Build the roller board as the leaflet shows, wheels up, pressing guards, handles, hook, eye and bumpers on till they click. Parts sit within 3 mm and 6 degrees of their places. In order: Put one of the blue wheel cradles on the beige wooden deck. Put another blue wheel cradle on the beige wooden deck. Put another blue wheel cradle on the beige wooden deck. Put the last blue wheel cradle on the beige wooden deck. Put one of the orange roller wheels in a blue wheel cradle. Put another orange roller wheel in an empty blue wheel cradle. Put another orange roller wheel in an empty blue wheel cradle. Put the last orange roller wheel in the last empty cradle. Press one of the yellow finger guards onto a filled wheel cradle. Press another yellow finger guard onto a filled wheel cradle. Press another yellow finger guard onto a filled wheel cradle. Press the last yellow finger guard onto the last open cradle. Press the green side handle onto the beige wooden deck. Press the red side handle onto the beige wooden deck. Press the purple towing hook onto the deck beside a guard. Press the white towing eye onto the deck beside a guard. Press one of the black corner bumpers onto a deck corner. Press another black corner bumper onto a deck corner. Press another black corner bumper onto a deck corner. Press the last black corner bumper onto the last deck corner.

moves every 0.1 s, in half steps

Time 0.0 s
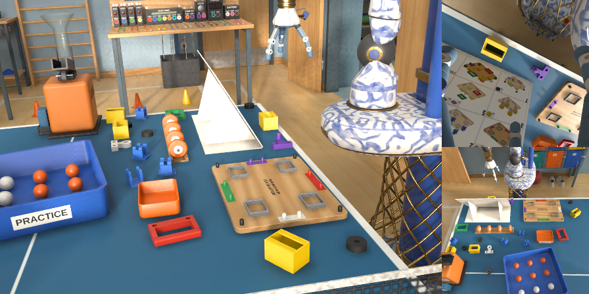C522 R550567637499600500512500401142t500418647i571541647m429541647e618478600

hold
R500494500
R500482500e500484500
R500468500e500466500
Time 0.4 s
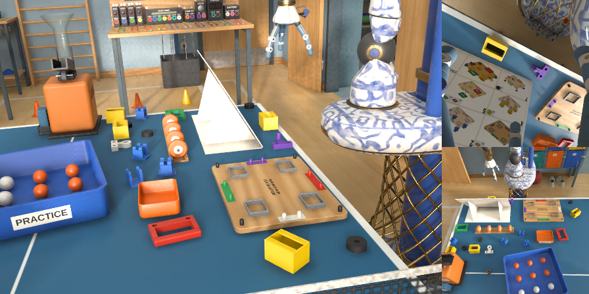C522 R550564637499600500512500401142t500418647i571541647m429541647e618477600

R500456500e500456500
R500448500e502456499
R500450500e502458499
R500456500e500458500
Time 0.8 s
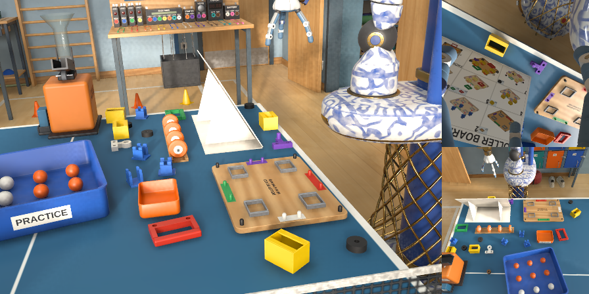C522 R550554637499600500512500401142t500418647i571541647m429541647e618467600

R500460500e498458501
R500458500e500458500
R500460500e500458500
R500468500e497458502
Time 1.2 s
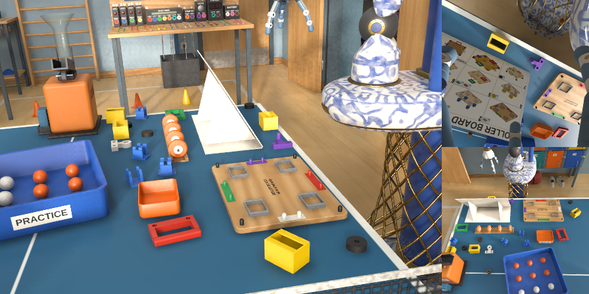C522 R550546637499600500512500401142t500418647i571541647m429541647e618458600

R500484500e495472503
hold
hold
hold
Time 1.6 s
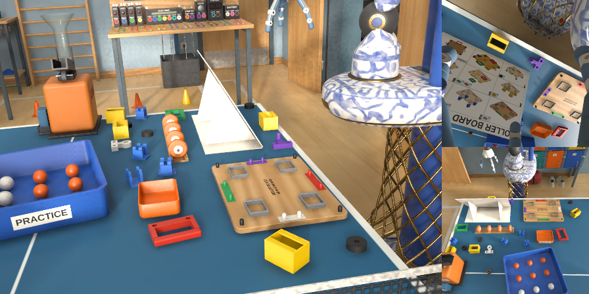C522 R550544637500600499512500401142t500418647i571541647m429541647e618455600

hold
hold
B504501501
B513504502
R497500499 B523507504
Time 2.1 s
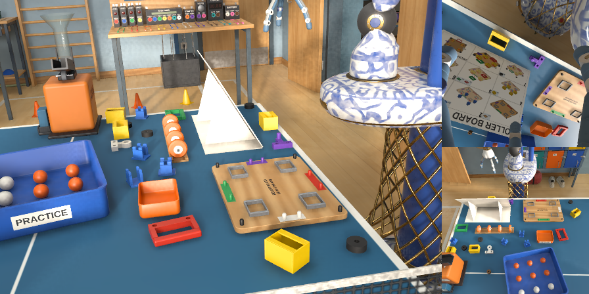C522 R547544636499600499513499401142t500418647i571541647m429541647e616455599

B532509506
B538511507
B541513507
B541513507
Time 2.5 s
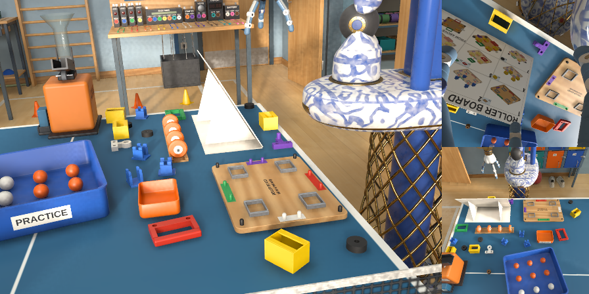C522 R531544627500600499515500401142t500418647i571541647m429541647e601455592

B539512507
B534510506
B525507505
B515504503
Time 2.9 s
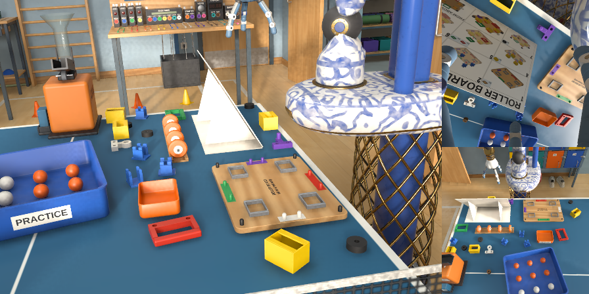C522 R517544619500600500516500401142t500418647i571541647m429541647e587455585

hold
hold
hold
hold
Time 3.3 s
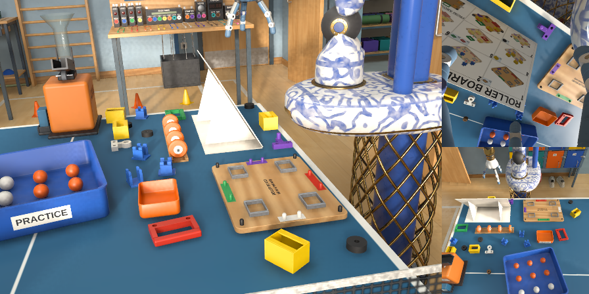C522 R517544619499600500516500401142t500418647i571541647m429541647e586455585

hold
hold
R477510484500510500500t500501500i499500500m501500500
R449522465500520500500t500507500i494497500m506497500
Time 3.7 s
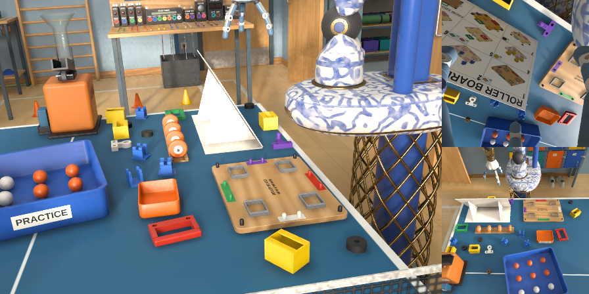C522 R514545617500600500511500401142t500419647i570541647m430541647e585455585

R422534449500532500500t500512500i490494500m510494500
R409540441500542500500t500511500i491494500m509494500
R401544440501550502500t500508499i491495499m509495499
R399544441499554503500t500506500i491495500m509495500
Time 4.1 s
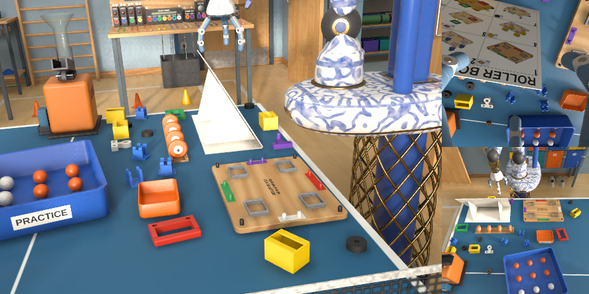C522 R497553606501600500485500401120t500432647i559534647m441534647e569456588

R398544443499558503500t500505500i490495500m510495500
R396544447499562503500t500506500i490494500m510494500
R391544451499564503500t500507500i490494500m510494500
R389544457499566503500t500508500i490494500m510494500
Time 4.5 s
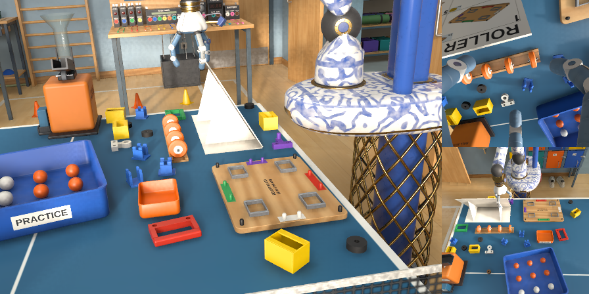C522 R473564593501600500438500421093t500441647i545526647m455526647e547463588

R387546466499568503500t500508500i490494500m510494500
R384546472499568503500t500508500i490494500m510494500
R383546481499568503500t500508500i496497500m504497500
R387552487501566502500t500509500i496498500m504498500
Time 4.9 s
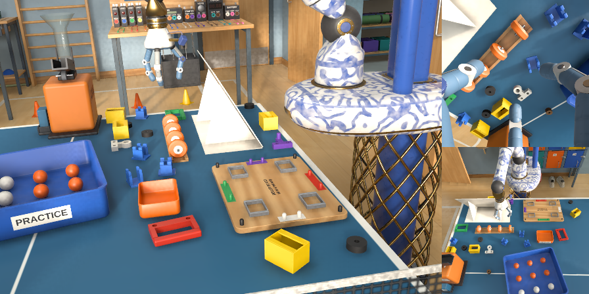C522 R451572588501600500411501455073t500450647i536521647m464521647e526477585

R397566491502564503500t500511500
R411582493501562504500t500506499i490494498m510494498
R436600495501558504500t500501500i499499500m501499500
R461614500499554503500t500502500i498499500m502499500
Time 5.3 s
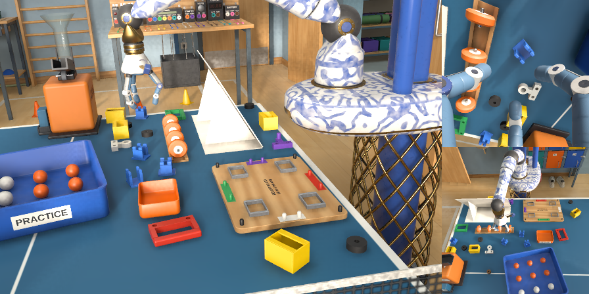C522 R432593585501600500400501504059t500458646i531518646m469518646e509499581

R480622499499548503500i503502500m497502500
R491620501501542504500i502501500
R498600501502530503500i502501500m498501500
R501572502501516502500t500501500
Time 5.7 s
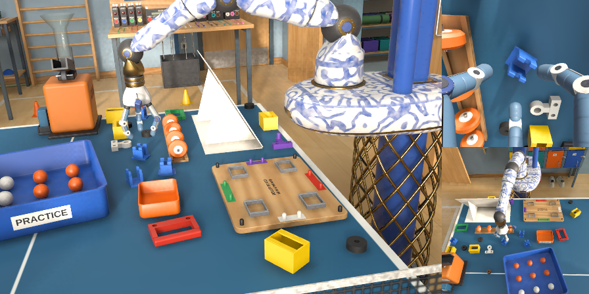C522 R431616585501600500405501530061t500461647i533519646m467519646e503514580

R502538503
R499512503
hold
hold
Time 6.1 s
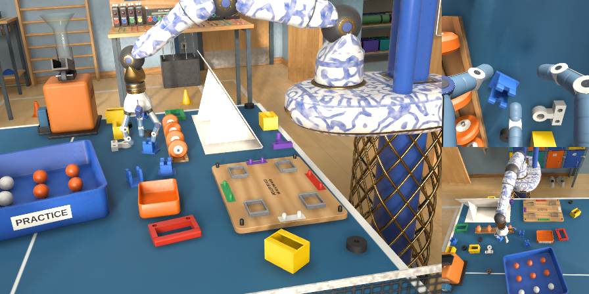C522 R430619586500600500405500531061t500461647i533519646m467519646e502517580

R507496514
R516494528500502500500
R524492542500504500500
R526496548500504500500
